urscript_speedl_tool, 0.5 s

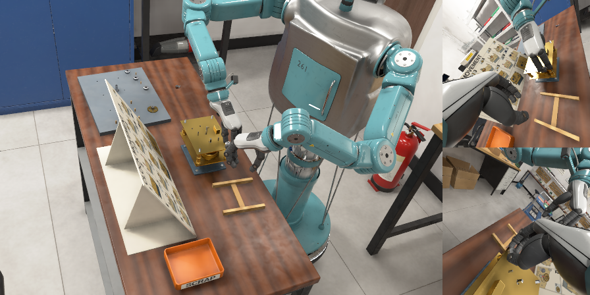R 134 922 1017, 2 100 -4, 51 -4 -86, 9, tips 15 35 123, 24 60 125, 6 59 124. L 168 861 865, 0 100 0, 92 0 -39, 33, tips 16 -23 124, 21 -71 126, 4 -71 126. Base. Camera 1892, 8 68 73, 99 -12 0

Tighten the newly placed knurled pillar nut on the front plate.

speedl(in_tool([0.004, 0.000, 0.000, 0.00, -0.06, 1.25]), a=5) # right
rq_move(255) # right
set_thumb([0.000, 0.000, 0.000]) # right
set_index([0.000, 0.000, 0.000]) # right
set_middle([0.000, 0.000, 0.000]) # right
speedl(in_tool([0.000, 0.000, 0.000, 0.00, 0.00, 0.00]), a=5) # left
rq_move(165) # left
set_thumb([0.000, 0.000, 0.000]) # left
set_index([0.000, 0.000, 0.000]) # left
set_middle([0.000, 0.000, 0.000]) # left
set_base([0.000, 0.000, 0.000])
